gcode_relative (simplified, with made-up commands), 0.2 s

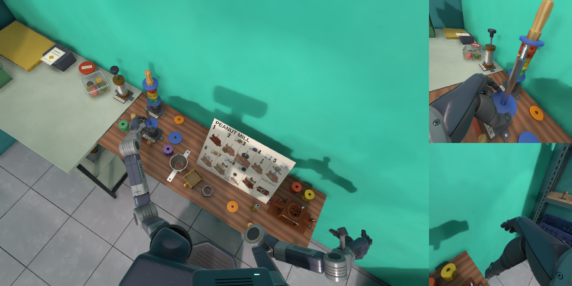R 472 -338 263, 58 10 -81, 43 -88 19, 96, tips 15 -12 123, 21 106 124, 4 106 125, -13 107 122, -28 104 102. L 503 655 122, 70 -21 -68, -29 -96 -1, 36, tips 15 -12 125, 15 -82 126, 6 -45 63, -10 -42 56, -22 -42 51. Base. Camera 78 141 1245, 41 14 -90, 50 -86 9

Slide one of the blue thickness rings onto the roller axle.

T2 G91 G1 X-0.1 Y0.4 Z-3.8 A0.0 B0.0 C0.0 S20.9
